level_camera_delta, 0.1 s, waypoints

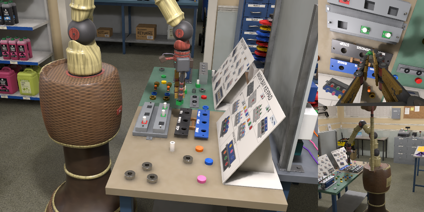R 102 552 1261, 1 100 1, -13 -1 99, 11. Base. Camera 1498, 1 43 90, 100 -2 0

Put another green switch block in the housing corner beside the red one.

R456502443499472501489 B501500500
